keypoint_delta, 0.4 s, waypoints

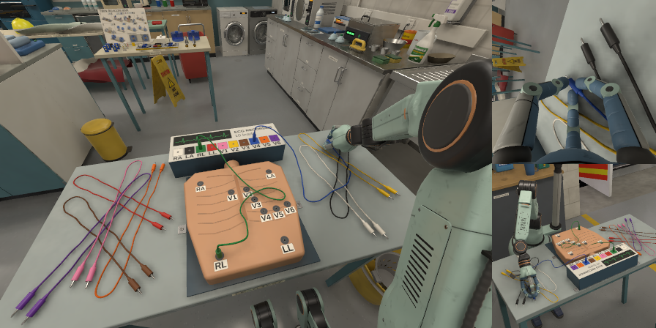R 343 468 582, -5 71 71, 4 71 -70, 13, tips 0 -18 147, 12 5 146, -12 5 146. Base. Head -13 46. Camera 484, 0 72 70, 100 0 0

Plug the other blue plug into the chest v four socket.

R500497500501510491500492509t500500500i495501498m507500497 B500500500 E500500
